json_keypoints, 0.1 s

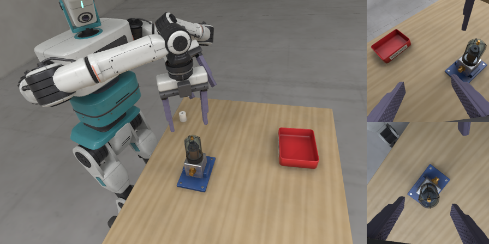R 523 -96 227, 0 0 -100, 74 67 0, 90. L 467 89 222, 60 -22 -77, -35 -94 0, 90. Base. Camera 875 -568 713, -48 61 -63, 84 53 -13
{"right": {"points": [522.8, -96.5, 347.3, 482.3, -133.5, 227.2, 563.7, -59.4, 227.4]}, "left": {"points": [394.9, 115.4, 313.4, 448.3, 37.2, 221.5, 486.4, 140.4, 221.6]}, "base": [0.0, 0.0, 0.000]}

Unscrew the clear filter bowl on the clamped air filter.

{"right": {"points": [525.1, -97.0, 307.6, 472.8, -113.5, 187.5, 577.7, -80.5, 187.7]}, "left": {"points": [395.0, 115.3, 313.4, 448.4, 37.1, 221.4, 486.4, 140.3, 221.5]}, "base": [-0.1, 0.0, 0.000]}
